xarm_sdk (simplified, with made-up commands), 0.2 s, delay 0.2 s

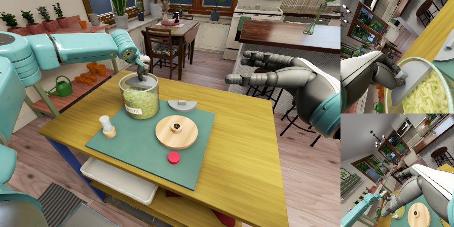R 401 27 406, 14 99 -7, 99 -15 -3, 96, tips 15 -12 123, 21 106 124, 4 106 125. L 626 418 185, 10 20 -97, -99 -6 -12, 11, tips 16 -30 125, 21 -56 125, 5 -55 126. Camera 105 36 531, 67 31 -68, 42 -91 0
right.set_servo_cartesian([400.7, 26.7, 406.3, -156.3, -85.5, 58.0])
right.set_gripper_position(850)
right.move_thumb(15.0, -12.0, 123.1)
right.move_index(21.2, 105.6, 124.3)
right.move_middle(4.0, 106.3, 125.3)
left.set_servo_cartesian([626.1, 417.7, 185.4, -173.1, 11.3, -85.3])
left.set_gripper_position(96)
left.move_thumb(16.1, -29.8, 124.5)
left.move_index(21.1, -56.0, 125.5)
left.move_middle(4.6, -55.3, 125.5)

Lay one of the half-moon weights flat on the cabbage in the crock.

right.set_servo_cartesian([400.4, 26.3, 406.5, -156.4, -85.5, 58.1])
left.set_servo_cartesian([626.8, 417.2, 160.6, -173.0, 11.3, -85.4])
left.set_gripper_position(0)
left.move_thumb(15.0, -43.8, 120.5)
left.move_index(20.7, -48.6, 122.7)
left.move_middle(4.8, -48.6, 122.5)
